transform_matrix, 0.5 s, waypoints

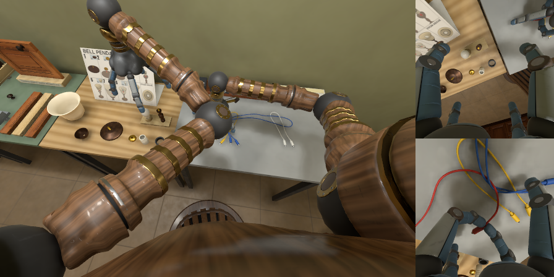R 603 -136 41, 2 3 -100, -78 62 0, 1, tips 0 -10 163, 119 0 176, -1 11 163, -122 0 175. L 657 166 287, 0 0 -100, 0 -100 0, 195, tips 0 110 179, 110 0 179, 0 -110 179, -110 0 179. Base. Camera 102 -14 800, 47 -8 -88, -18 -98 0
right matrix: -0.620 -0.784 0.022 0.603 -0.783 0.621 0.033 -0.136 -0.040 0.003 -0.999 0.041; gripper: 0.001; thumb: 0.000 -0.010 0.163; index: 0.119 0.000 0.176; middle: -0.001 0.011 0.163; ring: -0.122 0.000 0.175
left matrix: 1.000 0.000 -0.002 0.657 0.000 -1.000 0.002 0.166 -0.002 -0.002 -1.000 0.287; gripper: 0.195; thumb: 0.000 0.110 0.179; index: 0.110 0.000 0.179; middle: 0.000 -0.110 0.179; ring: -0.110 0.000 0.179
base: 0.000 0.000 0.000

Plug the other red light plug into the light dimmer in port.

right matrix: -0.620 -0.784 0.020 0.603 -0.784 0.620 0.033 -0.136 -0.039 0.005 -0.999 0.040; gripper: 0.000; thumb: 0.000 -0.005 0.159; index: 0.116 0.000 0.177; middle: 0.000 0.002 0.157; ring: -0.118 0.000 0.176
left matrix: 1.000 0.000 -0.002 0.657 0.000 -1.000 0.001 0.166 -0.002 -0.001 -1.000 0.287
